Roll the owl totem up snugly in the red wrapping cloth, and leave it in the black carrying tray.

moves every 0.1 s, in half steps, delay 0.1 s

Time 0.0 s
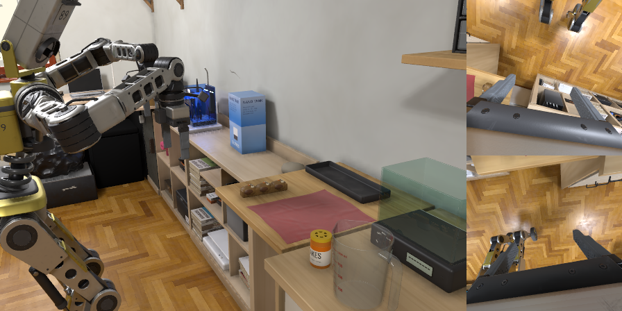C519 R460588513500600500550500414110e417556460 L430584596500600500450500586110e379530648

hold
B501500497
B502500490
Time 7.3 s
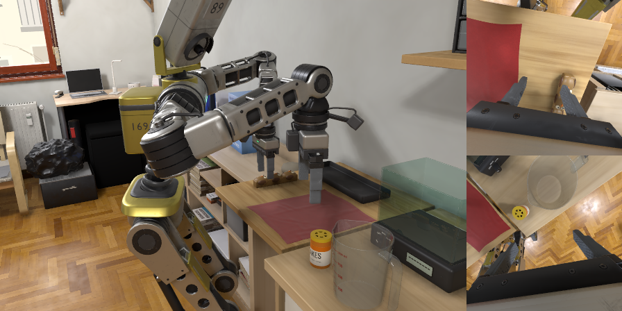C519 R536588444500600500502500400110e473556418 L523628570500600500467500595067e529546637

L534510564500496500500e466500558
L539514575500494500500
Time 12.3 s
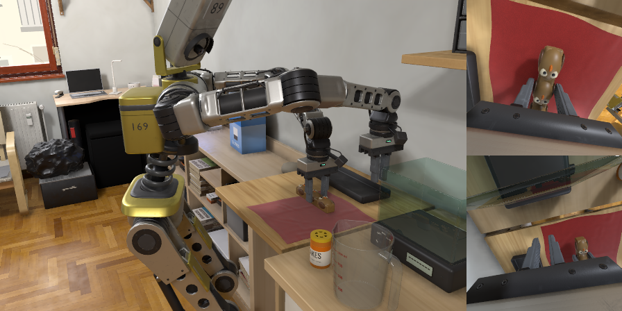C519 R596612510500600500408500460018e535543474 L558635531500600500408500460041e537557597

R500500500 L500498500500500500500
hold
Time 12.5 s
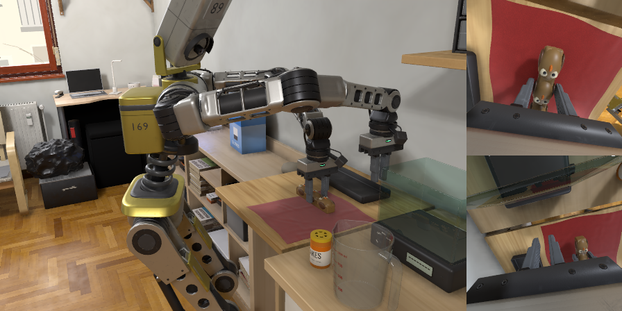C519 R596612511500600500408500460018e535543474 L558635531500600500408500460041e537557596

hold
hold
L505518492
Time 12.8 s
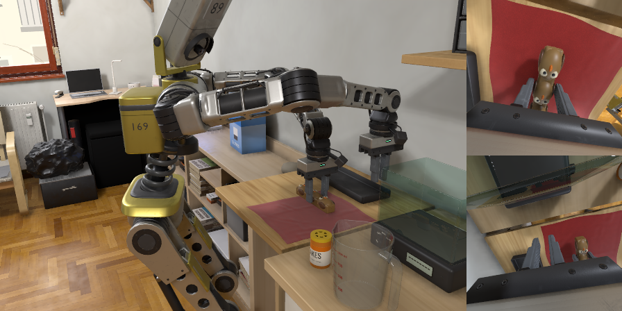C519 R596612511500600500408500460018e535543474 L558635531500600500408500460041e537557596

L509536485
L507532486
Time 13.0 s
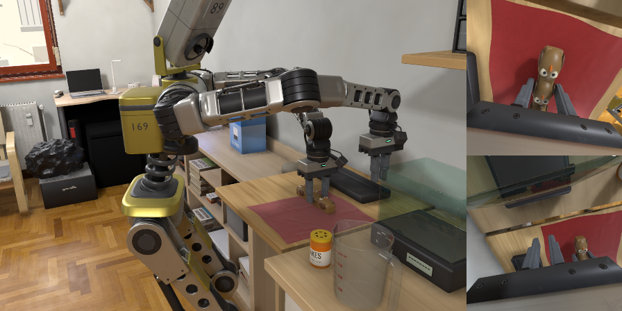C519 R596612511500600500408500460018e535543474 L559637531500600500408500460041e537558595

L504518496500500500517
L500508500
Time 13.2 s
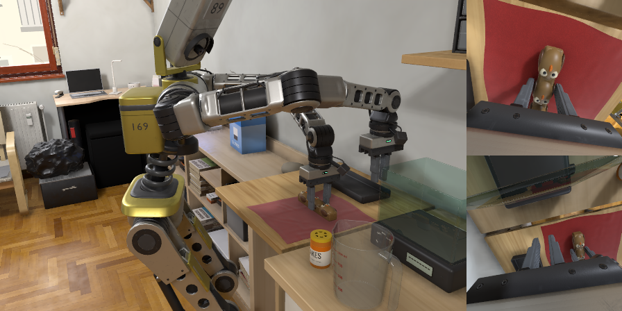C519 R596612510500600500408500460018e535543474 L560641529500600500408500460041e537561593

hold
hold
